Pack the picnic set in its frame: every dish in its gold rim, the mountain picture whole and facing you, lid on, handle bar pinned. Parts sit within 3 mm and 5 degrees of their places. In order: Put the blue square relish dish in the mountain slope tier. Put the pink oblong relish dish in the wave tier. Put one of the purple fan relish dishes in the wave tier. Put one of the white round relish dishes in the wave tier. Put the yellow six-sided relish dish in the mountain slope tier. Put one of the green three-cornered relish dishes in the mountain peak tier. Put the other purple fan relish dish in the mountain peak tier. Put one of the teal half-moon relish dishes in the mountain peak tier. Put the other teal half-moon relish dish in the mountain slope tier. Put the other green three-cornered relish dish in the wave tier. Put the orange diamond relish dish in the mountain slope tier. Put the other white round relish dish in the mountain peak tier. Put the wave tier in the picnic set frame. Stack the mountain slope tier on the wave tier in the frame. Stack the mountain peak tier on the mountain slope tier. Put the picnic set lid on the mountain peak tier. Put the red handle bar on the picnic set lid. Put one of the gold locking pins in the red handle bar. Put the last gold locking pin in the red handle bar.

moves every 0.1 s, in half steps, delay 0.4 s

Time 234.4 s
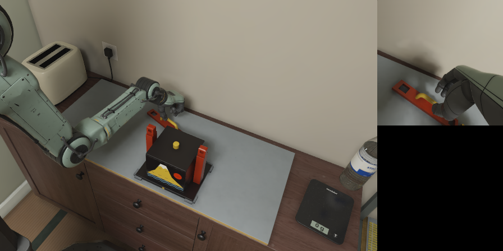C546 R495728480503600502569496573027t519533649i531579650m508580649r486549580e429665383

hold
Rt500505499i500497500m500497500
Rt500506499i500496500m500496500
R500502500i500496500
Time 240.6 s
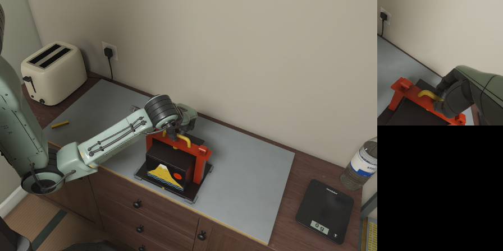C546 R504691422501600505548495588013t519538649i531570650m508572649r486552568e419668363

Rr500499505
R500492500r500499504
R500478500
R500468500
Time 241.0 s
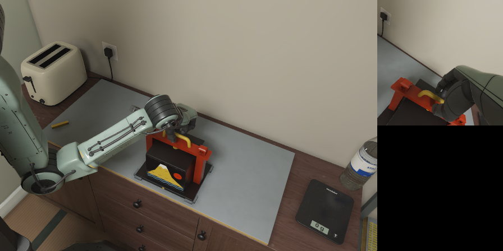C546 R504691422501600505548495588028t519532649i531580650m508579650r486550575e419668363

R500466500
R500474500
R500488500
hold
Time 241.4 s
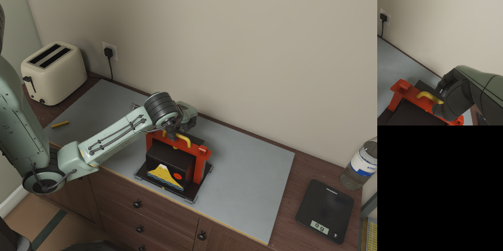C546 R504687422501600505548495588028t519532649i531580650m508579650r487549579e420668363

hold
hold
Rt501499500i500502500
Rt500490502i498513502m499492495
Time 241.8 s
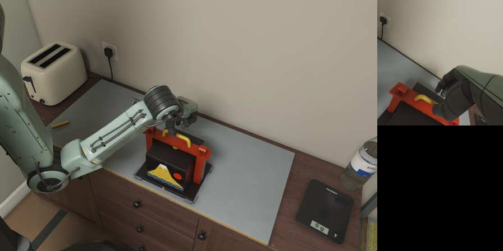C546 R504683422501600505548495588028t519532649i531580650m508579650r487549579e422668364

Rt500474502i495529502m498478474
Rt500464500i491537499m499475455
Rt500466497i492530496m503483454
Ri494517496m502494472
Rt500490498m500498488
Rm500500494
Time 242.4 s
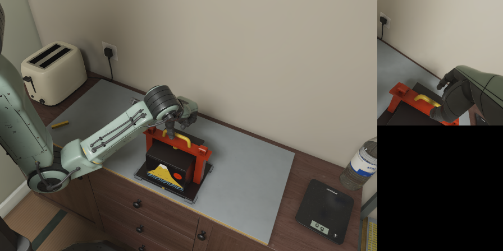C546 R504683422501600505548495588055t519508651i526608653m506557622r487549579e422668364

Rm500501495
B500500503
B500500511
B500500523
